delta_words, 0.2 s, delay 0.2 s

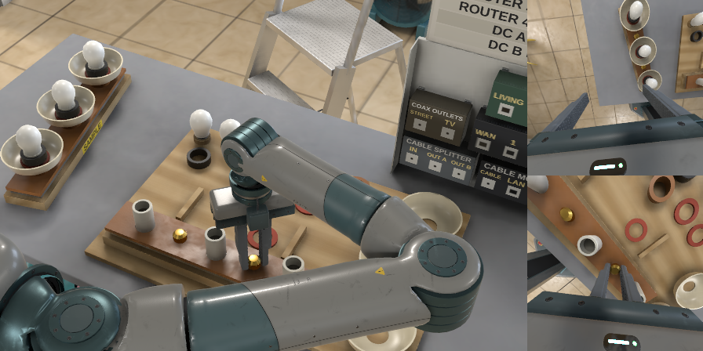R -24 980 803, 0 100 0, 96 0 26, 24. L -590 712 1193, 0 100 0, 90 0 -43, 128. Base. Camera 1917, 0 70 72, 100 1 0

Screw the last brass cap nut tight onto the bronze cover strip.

R right 1 down 2 close 13 L right 0 B500500500
